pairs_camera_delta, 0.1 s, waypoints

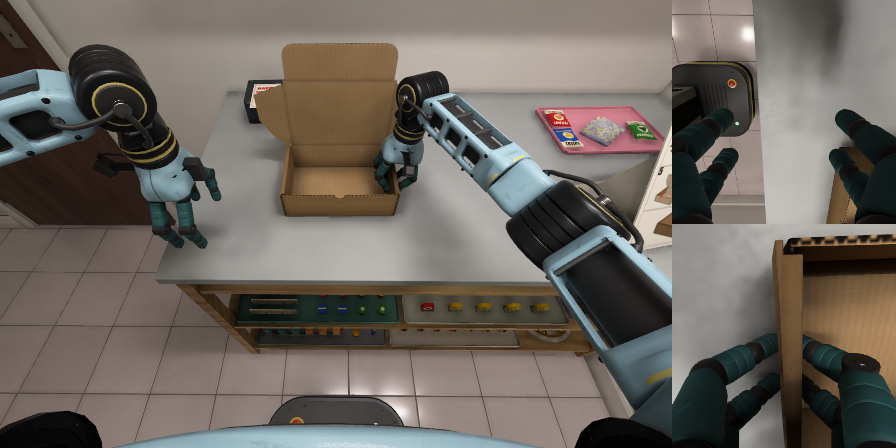R 129 -99 690, -9 57 82, -100 -7 -6, 3, tips 19 -10 130, 19 10 131, -19 11 131, -19 -9 130. L -229 -12 485, 1 57 82, 1 -82 57, 78, tips 19 48 131, 19 -47 131, -19 -47 131, -19 47 131. Base. Head 1 55. Camera 1340, 0 -58 -82

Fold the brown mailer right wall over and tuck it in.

R: position x=+0 y=+0 z=+0 rotation rx=+0.0 ry=-0.1 rz=+0.0 grip=+28 thumb thumb_x=+0 thumb_y=-14 thumb_z=+0 index index_x=+0 index_y=+14 index_z=+0 middle middle_x=+0 middle_y=+14 middle_z=+0 ring ring_x=+0 ring_y=-15 ring_z=+0 | L: position x=+0 y=+0 z=+0 rotation rx=-0.1 ry=+0.3 rz=-0.1 grip=+1 thumb thumb_x=+0 thumb_y=+0 thumb_z=+0 index index_x=+0 index_y=+0 index_z=+0 middle middle_x=+0 middle_y=+0 middle_z=+0 ring ring_x=+0 ring_y=+0 ring_z=+0 | base forward=+0 left=+0 turn_left=+0.0 | head pan=-0.5 tilt=-0.1
